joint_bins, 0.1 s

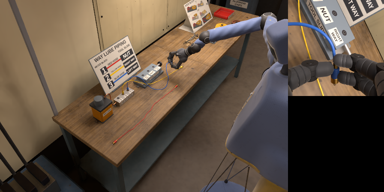R joints 91 67 -105 114 -35 -27 151, 855 -378 136, 69 16 -70, 67 -51 54, 2, tips 0 -15 158, 15 5 161, -15 13 160. Torso joints 770. Base. Camera 3 1018 1294, 46 -57 -68, -79 -61 -2

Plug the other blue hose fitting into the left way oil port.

122 125 129 126 146 128 126 0 128 128 128 128 128 128 128 128 128 129 128 128 128
